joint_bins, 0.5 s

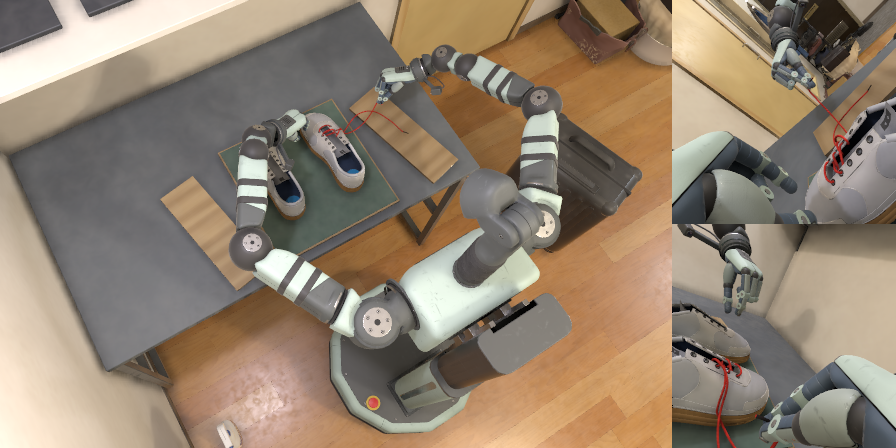R joints 106 44 50 71 -3 -48 -62, 596 -175 902, -14 53 -84, 65 69 32, 0, tips 11 35 106, 14 42 105, 5 37 55, -8 36 48. L joints 99 34 80 73 35 -31 -102, 608 70 920, 7 -28 -96, -33 90 -29, 9, tips 12 -24 105, 13 -55 106, 5 -36 62, -8 -34 55. Torso joints 640. Base. Camera -35 455 2260, 26 -23 -94, -52 -85 6

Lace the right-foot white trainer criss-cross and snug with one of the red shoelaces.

147 115 81 136 124 115 70 0 128 128 128 128 128 128 128 128 128 128 128 128 128 128 128 128 128 128 128 29 128 128 128 128 128 128 128 128 128 128 128 128 128 128 128 128
